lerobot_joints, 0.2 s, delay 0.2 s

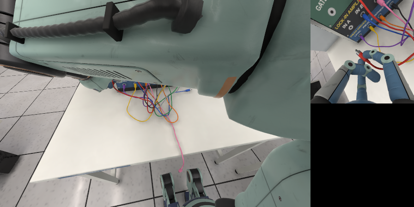R joints -60 1 90 -54 70 -124, 442 315 1037, 67 -10 -73, -72 -29 -62, 19, tips 0 28 103, 11 4 144, -11 4 145. Torso joints 36. Base. Head -9 49. Camera 96 199 1276, 65 -10 -75, -15 -99 0
{"j1.pos": -59.6, "j2.pos": 1.2, "j3.pos": 89.7, "j4.pos": -54.5, "j5.pos": 69.8, "j6.pos": -123.6, "grip.pos": 13, "thumb_x.pos": 0.0, "thumb_y.pos": 28.0, "thumb_z.pos": 102.8, "index_x.pos": 11.2, "index_y.pos": 3.6, "index_z.pos": 144.4, "middle_x.pos": -11.2, "middle_y.pos": 4.3, "middle_z.pos": 144.6, "t1.pos": 36.3, "forward.pos": 0.0, "left.pos": 0.0, "turn_left.pos": 0.0, "pan.pos": -8.6, "tilt.pos": 48.8}

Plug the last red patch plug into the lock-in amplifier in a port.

{"j1.pos": -52.5, "j2.pos": 10.4, "j3.pos": 81.9, "j4.pos": -56.1, "j5.pos": 69.3, "j6.pos": -120.7, "grip.pos": 2, "thumb_x.pos": 0.0, "thumb_y.pos": 28.0, "thumb_z.pos": 102.8, "index_x.pos": -3.5, "index_y.pos": 2.9, "index_z.pos": 137.3, "middle_x.pos": 3.7, "middle_y.pos": 3.1, "middle_z.pos": 137.3, "t1.pos": 36.3, "forward.pos": 0.1, "left.pos": 0.0, "turn_left.pos": 0.0, "pan.pos": -8.8, "tilt.pos": 48.8}
